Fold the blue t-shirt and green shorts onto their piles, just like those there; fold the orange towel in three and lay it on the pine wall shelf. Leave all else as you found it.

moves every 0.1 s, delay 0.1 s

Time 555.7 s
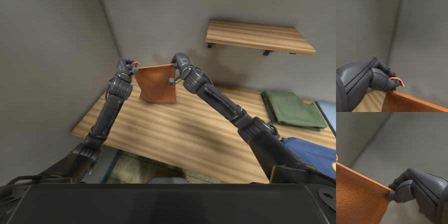C556 R506584375469565569493426567000t513533605i518543606m504540605r490538603l477540591e581599290 L457584375541541582571542443000t516468604i519457606m502460607r489461602l477460592e421615271 E500555

R500527472497500499500 L500527473
R500526473e508512483 L500526473498500500500
R500525474498499499500e508511483 L500525474498500500500
R500524475498499499500 L499524475498500500500
R500522476498500499500 L500523476498500500500
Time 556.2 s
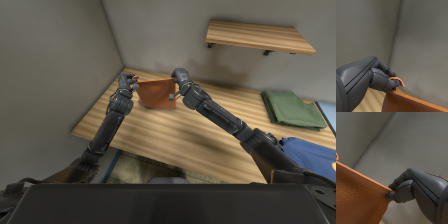C556 R506595364470568567492428569000t513533605i518543606m504540605r490538603l477540591e584605282 L457595364541544580571540442000t516467604i519457606m502460607r489461602l477460592e420621259 E500555

R500521478498500499500 L500521478498501500500
R501520479498500499500 L500520479498501500500e495503477
R500518481 L500518481498500500500e495502479
R500516483498500499500 L500516483
R500510488 L500510488
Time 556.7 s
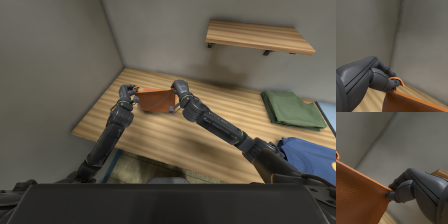C556 R506605355470570565491430571000t513533605i518543606m504540605r490538603l477540591e586610274 L457605355541546579571538441000t516467604i519457606m502460607r489461602l477460592e418623248 E500555

hold
hold
L500500499
hold
hold
